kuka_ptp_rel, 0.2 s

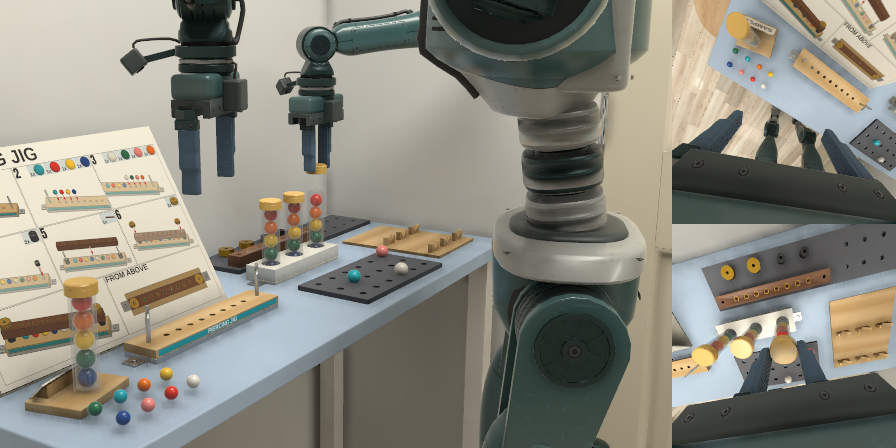R joints 43 78 -54 106 79 -83 46, 389 -417 179, 0 0 -100, -34 -94 0, 36. L joints 107 35 -115 114 -83 71 -105, 399 122 250, 0 0 -100, 0 -100 0, 110. Torso joints 507. Base. Camera 48 1101 431, 19 -95 -23, -98 -20 0

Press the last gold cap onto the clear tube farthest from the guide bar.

R: PTP_REL {A1 -0.11, A2 -0.32, A3 -0.12, A4 -0.03, A5 -0.29, A6 0.11, A7 0.24}
R: GRIP(25.9)
